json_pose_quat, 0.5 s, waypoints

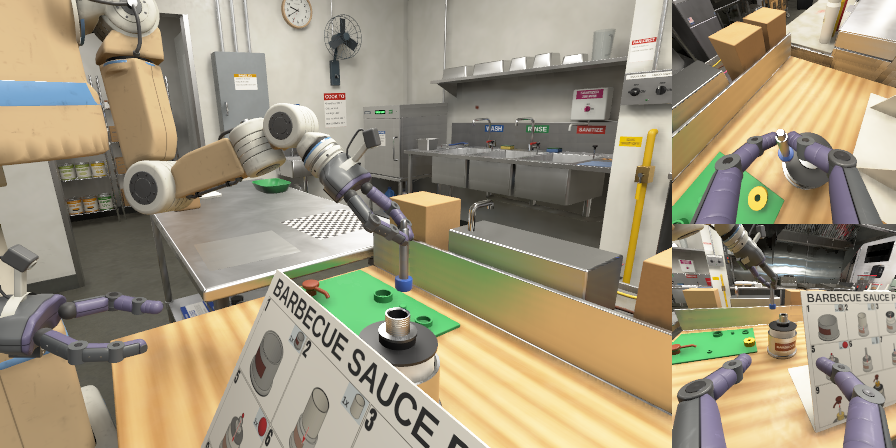R 337 152 203, 47 86 -20, 88 -48 0, 75, tips 0 -46 146, 0 45 146. L 461 482 260, 69 28 -67, 37 -93 0, 6, tips 0 10 145, 0 -13 146. Camera 806 59 436, -73 63 -28, 66 75 -5
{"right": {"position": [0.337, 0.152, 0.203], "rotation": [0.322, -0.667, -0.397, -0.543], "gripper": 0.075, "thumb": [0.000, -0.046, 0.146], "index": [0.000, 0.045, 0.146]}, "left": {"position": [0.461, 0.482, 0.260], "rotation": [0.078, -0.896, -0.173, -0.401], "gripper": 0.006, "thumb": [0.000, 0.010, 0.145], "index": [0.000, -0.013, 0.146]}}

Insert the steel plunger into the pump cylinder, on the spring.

{"right": {"rotation": [0.322, -0.666, -0.397, -0.543]}, "left": {"position": [0.485, 0.435, 0.260], "rotation": [0.062, -0.901, -0.146, -0.404], "gripper": 0.000, "thumb": [0.000, -0.021, 0.123], "index": [0.000, 0.036, 0.107]}}
